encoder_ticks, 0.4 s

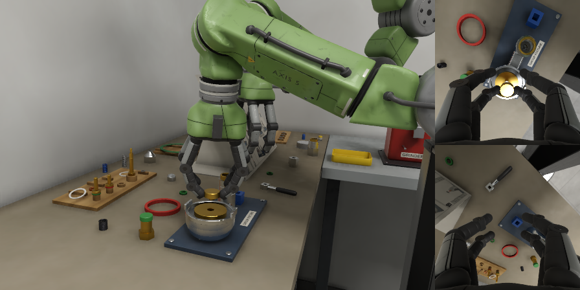R joints -38 -50 70 97 109 161 17, 278 -42 128, 0 0 -100, -63 77 0, 50, tips 18 -33 146, 18 33 147, -18 33 147, -18 -33 147. L joints -5 -53 53 113 137 135 158, 296 148 91, 9 -14 -99, -93 -37 -3, 39, tips 18 28 147, 18 -27 146, -18 -19 147, -18 19 147. Torso joints 791. Base. Camera 106 659 287, 33 -92 -22, -94 -34 3
1619,1485,2844,3148,3289,3876,2245,50,18,-33,146,18,33,147,-18,33,147,-18,-33,147,1996,1440,2648,3331,3612,3585,3849,39,18,28,147,18,-27,146,-18,-19,147,-18,19,147,791,0,0,2048

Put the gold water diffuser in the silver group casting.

1619,1485,2843,3148,3289,3875,2246,50,18,-33,146,18,33,147,-18,33,147,-18,-33,147,1997,1442,2645,3328,3612,3582,3850,39,18,28,147,18,-27,146,-18,-9,144,-18,6,143,791,0,0,2048
